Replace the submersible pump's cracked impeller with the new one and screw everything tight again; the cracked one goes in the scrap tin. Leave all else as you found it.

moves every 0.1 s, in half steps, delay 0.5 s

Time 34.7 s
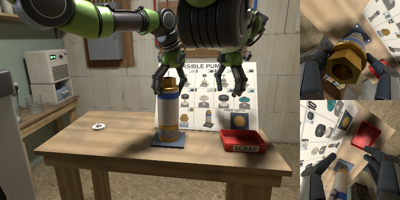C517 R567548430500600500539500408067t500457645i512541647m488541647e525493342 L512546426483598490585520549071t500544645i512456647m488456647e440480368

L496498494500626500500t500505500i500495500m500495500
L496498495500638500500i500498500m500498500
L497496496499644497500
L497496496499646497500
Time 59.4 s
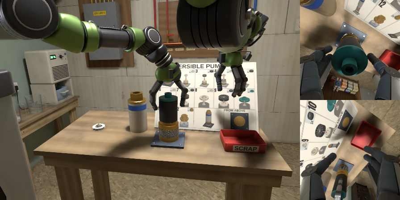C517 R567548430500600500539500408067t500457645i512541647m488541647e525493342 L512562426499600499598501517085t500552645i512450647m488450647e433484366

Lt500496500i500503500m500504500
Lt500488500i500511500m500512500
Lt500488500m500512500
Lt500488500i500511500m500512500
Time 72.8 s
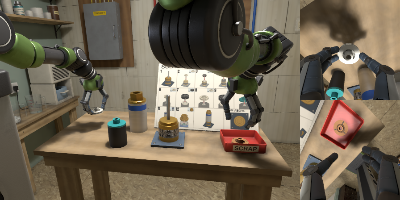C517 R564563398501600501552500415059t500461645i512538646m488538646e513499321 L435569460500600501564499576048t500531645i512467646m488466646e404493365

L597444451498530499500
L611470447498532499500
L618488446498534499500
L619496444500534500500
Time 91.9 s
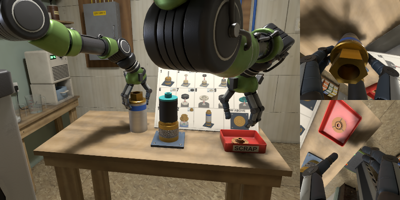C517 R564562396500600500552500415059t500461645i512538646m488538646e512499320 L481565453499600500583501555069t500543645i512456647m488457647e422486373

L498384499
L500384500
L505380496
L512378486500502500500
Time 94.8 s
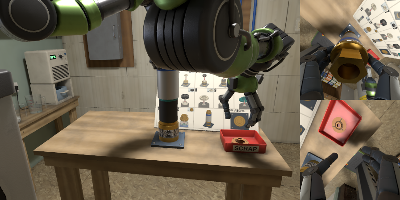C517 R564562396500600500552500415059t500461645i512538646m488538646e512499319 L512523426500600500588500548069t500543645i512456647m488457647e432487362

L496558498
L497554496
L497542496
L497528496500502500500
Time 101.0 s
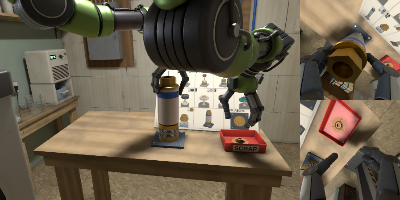C517 R564562396500600500552500415059t500461645i512538646m488538646e512499319 L512545426480598494593521530074t500545645i512454647m488455647e440480368

L496496495500646500500
L495498497499646502500
L496496498499646502500
L496496498499646502500
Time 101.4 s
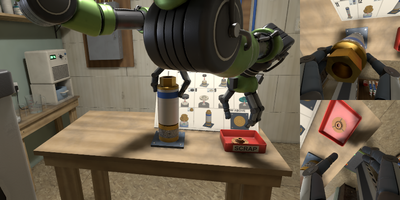C517 R564562396500600500552500415059t500461645i512538646m488538646e512499319 L512545425482598510586521454072t500544645i512455647m488456646e442477371

L496496498499646502500
L496496498502648501500
L498498499502648501500
L498498499502646501500
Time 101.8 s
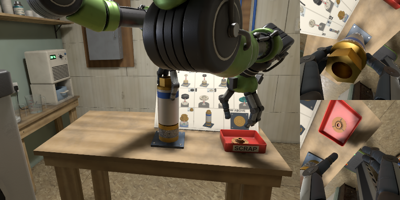C517 R563562396500600500552500415059t500461645i512538646m488538646e512499320 L511545425499598521508521403072t500544645i512455647m488455646e446472375

L498496499502646501500
L500498500502648501500
L501498498502648501500
L501498498503648499500
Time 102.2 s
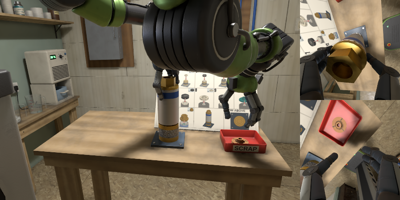C517 R563562396500600500552500415059t500461645i512538646m488538646e512499320 L511545425514598515438521425072t500544645i512455647m488456646e449469375

L501498498503646499500
L501498498504648497500
L502498496504648497500
L502498496504648497500
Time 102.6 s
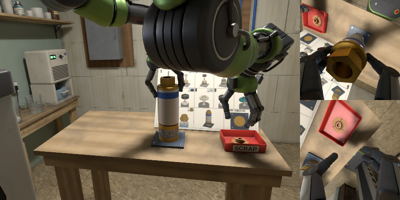C517 R563562396500600500552500415059t500461645i512538646m488538646e512499319 L511545426521598496403521512072t500545645i512455646m488456646e449471373

L502498496501646498500
L502498496501642498500i500510500m500508500
L502498496501628498500
L500498496502606496500
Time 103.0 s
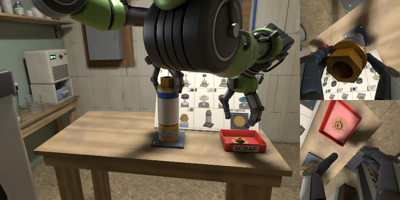C517 R564562396500600500552500415059t500461645i512538646m488538646e511499319 L511545426510598481448521583072t500545645i512456647m488456646e446476369

L499498497499566497500
L498498499499532497500
hold
hold
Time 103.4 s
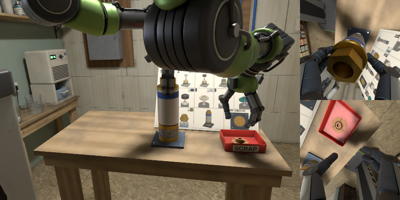C517 R564562396500600500552500415059t500461645i512538646m488538646e511499319 L512545426494598479521521595072t500546645i512456647m488457646e443478367

hold
L496498498500498500500t500488499i500508499m500507499
L496498498500496500500t500496500i500503500m500503500
L496498498500492500500t500501500i500499500m500499500
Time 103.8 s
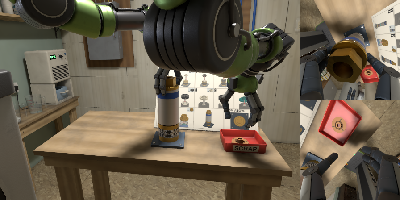C517 R563562396500600500552500415059t500461645i512538646m488538646e512499319 L512545426486598484563521575072t500545645i512455647m488456647e441480367

L496498498500486500500t500502500i500498500m500498500
L496498500500462500500t500503500i500497500m500497500
L494498499500432500500t500504500i500496500m500496500
L494498499500398500500t500506500i500495500m500495500
L494498499500374500500i500497500
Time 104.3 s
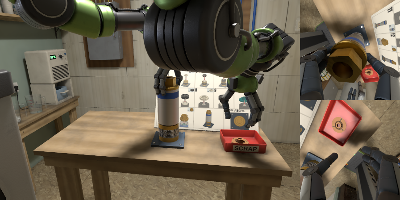C517 R564562396500600500552500415059t500461645i512538646m488538646e512499319 L512545426487598484563521575073t500545645i512455647m488456647e441480367

L494498499500360500500t500503500
L494498499502356501500
L495498497502354501500m500499500
L495498497502354501500
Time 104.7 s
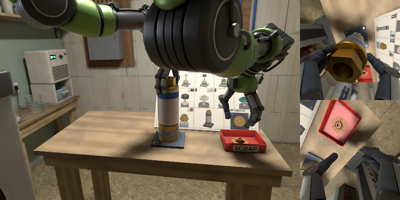C517 R563562396500600500552500415059t500461645i512538646m488538646e512499319 L512545426490598482546521586079t500549645i512452647m488453647e441479367

L496496495502354501500
L494498495499356502500
L496496495499356502500
L496498495499356502500
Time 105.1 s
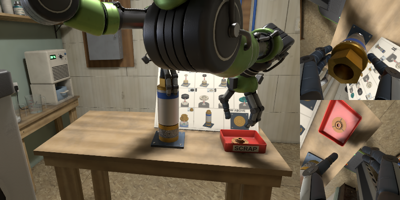C517 R564562396500600500552500415059t500461645i512538646m488538646e512499319 L511545426509598480460521589087t500553645i512449647m488449647e445476369

L496496494499354502500
L496498494500354500500
L498496495500354500500
L498498495498354499500
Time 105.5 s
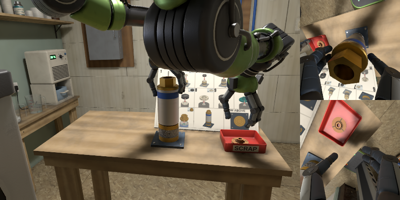C517 R564562396500600500552500415059t500461645i512538646m488538646e512499319 L511545425520598493409521535087t500553645i512449647m488449647e448473371

L500498496498354499500
L500498496498354499500
L501498498498354499500
L501498498498354499500
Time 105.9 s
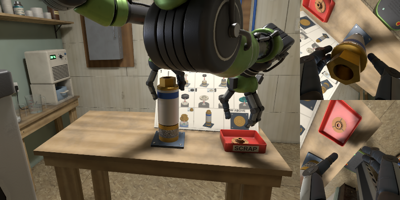C517 R564562396500600500552500415059t500461645i512538646m488538646e512499319 L511545425518598511415521452087t500553645i512449647m488449647e450469374

L501498498498354499500
L500498500501356498500
L500498500501356498500
L500498500501356498500
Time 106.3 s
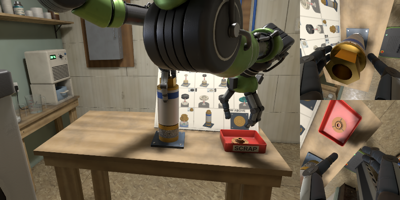C517 R563562396500600500552500415059t500461645i512538646m488538646e512499319 L512545425501598521495521402087t500553645i512449647m488449647e447471375

L500498500501354498500
L499498502501358498500
L499498502501372498500
L499498502502396496500
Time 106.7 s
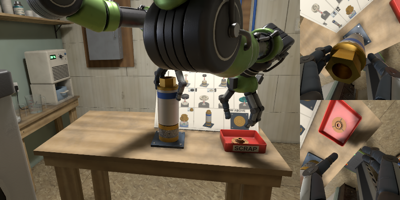C517 R563562396500600500552500415059t500461645i512538646m488538646e512499319 L512545425485598516565521427087t500553645i512449647m488449647e444475373

L500498500501434498500
hold
hold
hold
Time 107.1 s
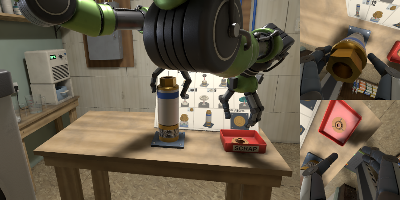C517 R563562396500600500552500415059t500461645i512538646m488538646e512499319 L512545426478598499598522504087t500553645i512449647m488449647e441478369

hold
hold
hold
L495498497
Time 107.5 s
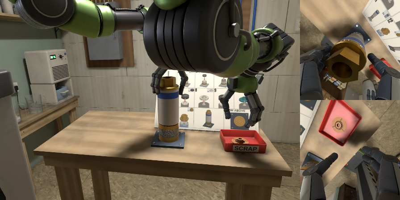C517 R563562396500600500552500415059t500461645i512538646m488538646e512499319 L512545426482598489585521549087t500553645i512449647m488449647e441479368

hold
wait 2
Lt500495501i500503500m500504500
L496498498500504500500t500487501i500511500m500511500
L497498496500508500500t500488500m500512500
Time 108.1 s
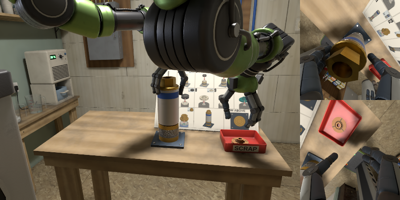C517 R564562396500600500552500415059t500461645i512538646m488538646e512499319 L512545426482598489585521549087t500553645i512449647m488449647e441479368

L499498497501514498500t500489500i500511500m500512500
L497498496501538498500t500499500i500501500m500500499
L498498495500568500500t500493499i500505499m500504499
L498498495500602500500t500488498i500509499m500508499
L499498493500626500500t500486498i500510499m500509500
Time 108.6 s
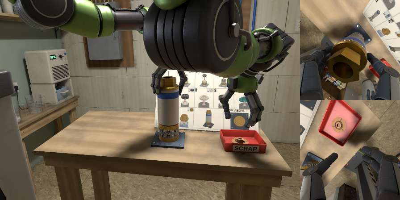C517 R563562396500600500552500415059t500461645i512538646m488538646e512499319 L512545426482598490585521548075t500547646i512454647m488455647e440480368

L497498492500638500500t500485498i500512499m500511499
L496498494498644499500t500485499
L495498493498646499500
L495498493498646499500
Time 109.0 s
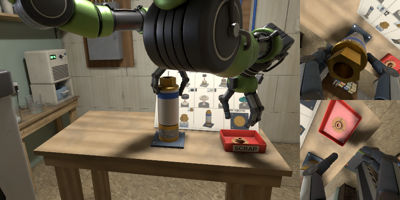C517 R563562396500600500552500415059t500461645i512538646m488538646e512499319 L512545425480598495595521523074t500546646i512455647m488456646e440480368

L494498495498646499500
L496498495498646499500
L495496497500646500500
L495496497500646500500
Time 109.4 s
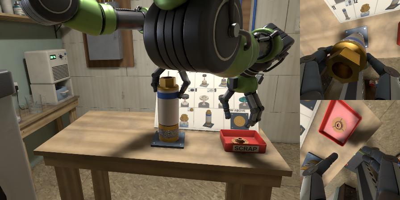C517 R563562396500600500552500415059t500461645i512538646m488538646e512499319 L511546425484598514574521436072t500545645i512455647m488456646e443476372

L495498497499646502500
L496498498499646502500
L496496498501646503500
L496498498502646501500
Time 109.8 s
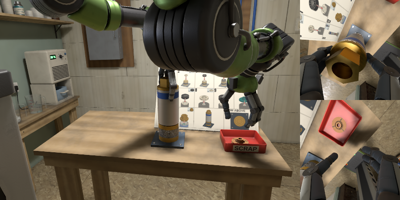C517 R563562396500600500552500415059t500461645i512538646m488538646e512499319 L511546425499598521508521403072t500544645i512455647m488456646e445473374

L498498499502646501500
L498498499502646501500
L498498499502648501500
L499498497503648499500
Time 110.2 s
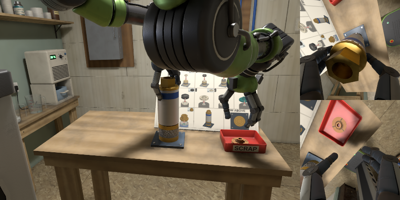C517 R563562396500600500552500415059t500461645i512538646m488538646e512499319 L511546426517598512422521441072t500544645i512455647m488456646e450469375

L501498498503648499500
L501498498503648499500
L502498496503648499500
L500498496503646499500
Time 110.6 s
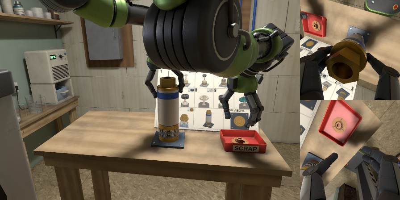C517 R564562396500600500552500415059t500461645i512538646m488538646e511499319 L511546426520598494405521522072t500545645i512455647m488456646e449471372

L500498496502646496500
L502498496502644496500
L501498498502628496500i500509499m500508500
L501498498502606496500
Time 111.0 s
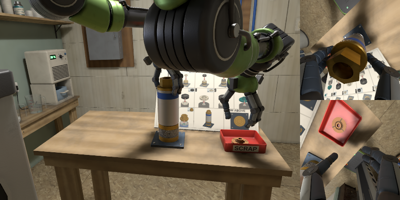C517 R564562396500600500552500415059t500461645i512538646m488538646e511499319 L511546426508598480458521588072t500546645i512457647m488457646e446476369

L501498498500566496500
L500498500499532497500
hold
L498498499
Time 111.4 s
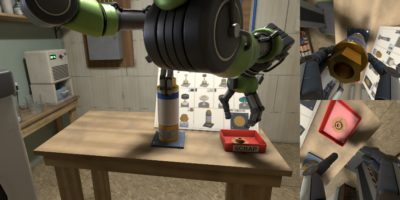C517 R564562396500600500552500415059t500461645i512538646m488538646e511499319 L512546426490598481539521589072t500547645i512457647m488458646e442479367

hold
Lt500488499i500508499m500508499
L496498498500498500500t500496500i500503500m500503500
L496498498500496500500t500501500i500499500m500499500
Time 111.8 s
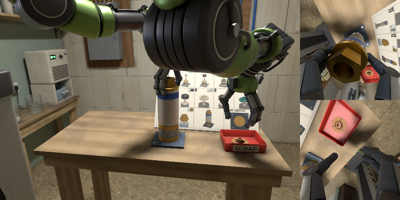C517 R563562396500600500552500415059t500461645i512538646m488538646e512499319 L512546426486598484564521574072t500546645i512457647m488457647e441480367

L496498498500492500500t500502500i500498500m500498500
L496498498500486500500t500503500i500497500m500497500
L496498498500462500500t500504500i500496500m500496500
L496498500500432500500t500506500i500494500m500494500
L494498499500400500500t500504500
L494498499500376500500t500502500
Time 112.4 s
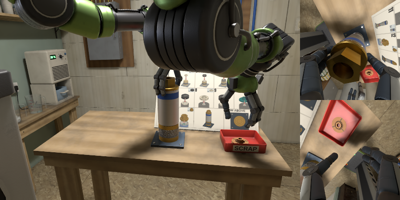C517 R564562396500600500552500415059t500461645i512538646m488538646e512499319 L512546426487598484563521575075t500547645i512455647m488456647e441480367

L494498499502364501500
L494496499502358501500m500499500
L495496497502358501500
L495498497502358501500
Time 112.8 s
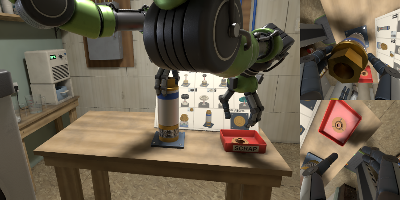C517 R563562396500600500552500415059t500461645i512538646m488538646e512499319 L511546426490598481546521586082t500551645i512452647m488452647e441479367

L495498497502358501500
L496498495499356502500
L496498495499356502500
L496498494499358502500
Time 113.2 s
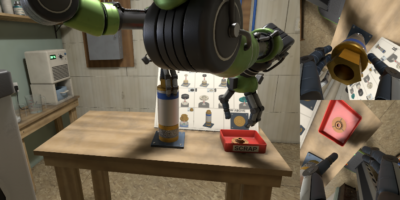C517 R564562396500600500552500415059t500461645i512538646m488538646e512499319 L511546426508598480461521590087t500553645i512449646m488449647e445476368

L496498494499358502500
L496496494500358500500
L498496495500358500500
L498498495498358499500
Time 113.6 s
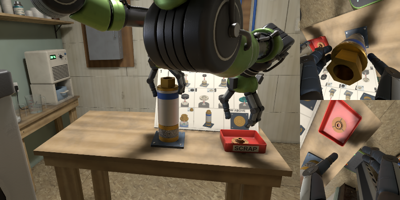C517 R564562396500600500552500415059t500461645i512538646m488538646e512499319 L511546425520598492410521538087t500553645i512449646m488449647e448473371

L498498495498356499500
L499498497498356499500
L499498497498356499500
L501498498498358499500
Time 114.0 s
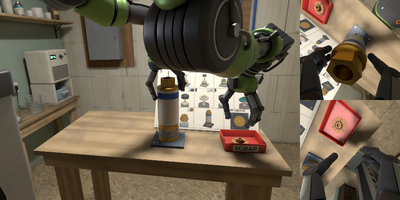C517 R564562396500600500552500415059t500461645i512538646m488538646e512499319 L511546425519598510413521456087t500553645i512449646m488449647e450469374

L501498498498358499500
L501498498498358499500
L500498500501356498500
L500498500501356498500
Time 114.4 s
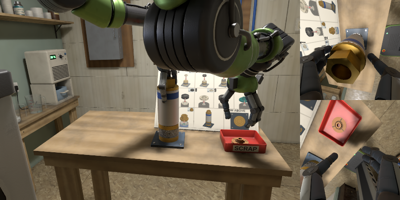C517 R563562396500600500552500415059t500461645i512538646m488538646e512499319 L511546425505598521478521405087t500553645i512449646m488449647e448471375

L499498502501358498500
L499498502501362498500
L499500502501376498500
L500498500501396498500
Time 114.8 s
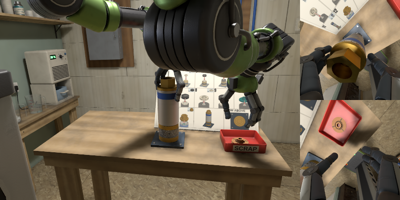C517 R563562396500600500552500415059t500461645i512538646m488538646e512499319 L512546425485598515567521429087t500553645i512449646m488449647e443476372

L500498500501434498500
L498498499501468498500
hold
hold
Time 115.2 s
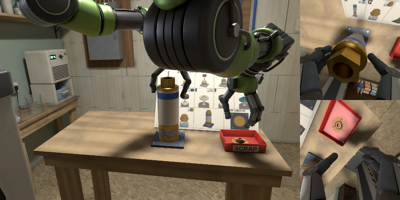C517 R563562396500600500552500415059t500461645i512538646m488538646e512499319 L512546425478598501598522495087t500553645i512449646m488449647e441478369

hold
L497498496500502500500t500495500i500504500m500504500
L497498496500506500500t500487500i500512500m500512500
L497498496500508500500t500487500i500512500m500512500
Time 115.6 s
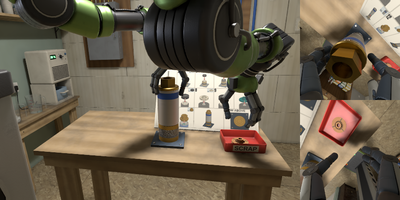C517 R564562396500600500552500415059t500461645i512538646m488538646e512499319 L512546426481598491589521540087t500553645i512449646m488449647e440479368

L496498498500514500500t500487500i500512500m500512500
L497498496500538500500t500495500i500504500m500503500
L497498496500568500500t500483498i500512499m500511499
L498498495500602500500t500472495i500521498m500520498
L496498494500624500500t500469494i500524497m500522497
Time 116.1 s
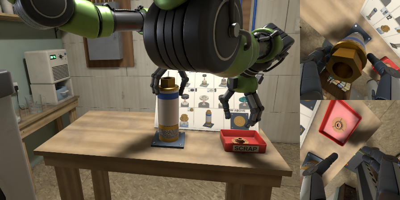C517 R563562396500600500552500415059t500461645i512538646m488538646e512499319 L512546426481598491589520540079t500549645i512452646m488452647e440480368

L496498494500638500500t500469493i500525496m500524496
L496498494500642500500
L494498495500644500500
L494498495500644500500t500470494i500526496
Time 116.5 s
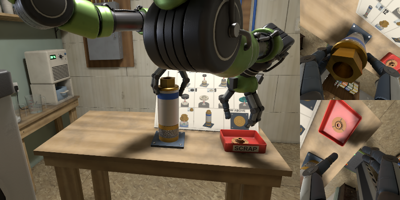C517 R563562396500600500552500415059t500461645i512538646m488538646e512499319 L512546425480598496596521521073t500545645i512455647m488456647e440479368

L496498495499644502500
L496498495499644502500
L495498497499644502500
L495498497500644500500
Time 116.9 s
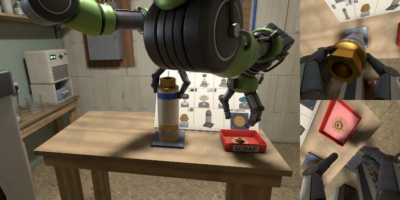C517 R563562396500600500552500415059t500461645i512538646m488538646e512499319 L511546425484598514575521438071t500543645i512455647m488456647e443476372

L496498498500644500500
L496498498502646501500
L496498498502646501500
L498498499502646501500
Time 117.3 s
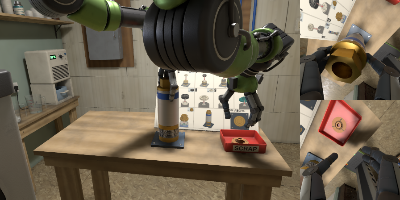C517 R563562396500600500552500415059t500461645i512538646m488538646e512499319 L511546425498598521511521403071t500543645i512455647m488456647e446472374

L499498497502644501500
L499498497503646499500
L499498497503646499500
L500498496503646499500
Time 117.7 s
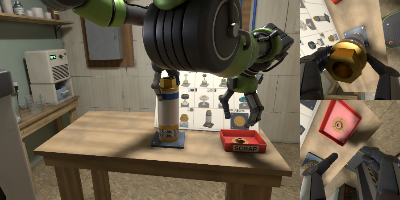C517 R563562396500600500552500415059t500461645i512538646m488538646e512499319 L510546426517598513425521437071t500543645i512455647m488456647e450469375

L500498496503646499500
L500498496503642499500
L500498496503620499500
L498498495501594498500
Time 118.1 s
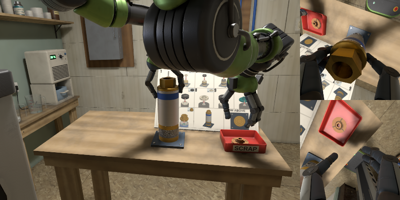C517 R563562396500600500552500415059t500461645i512538646m488538646e512499319 L511546426521598497402521507071t500544645i512455647m488456647e450470373

L498498495502564496500
L496498495502544496500
L496498495501534498500
L496498495499530497500
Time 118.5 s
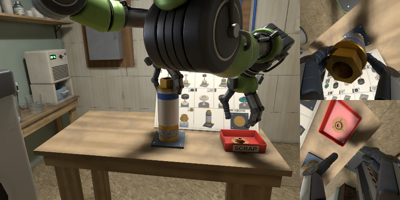C517 R564562396500600500552500415059t500461645i512538646m488538646e511499319 L511546426511598482443521579071t500544645i512456647m488457647e447475370

L496498495498530499500
L496498495499530497500
L496498495501530498500
L496498495501528498500
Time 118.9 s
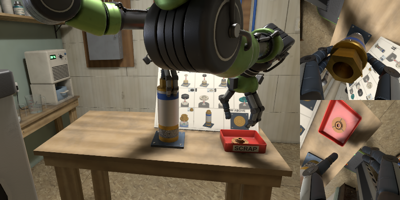C517 R564562396500600500552500415059t500461645i512538646m488538646e511499319 L512546426502598480487520597071t500544645i512456647m488457646e444478367

L496498495500524500500
L496498495498518499500
L495498497498514499500
L495498497499512497500
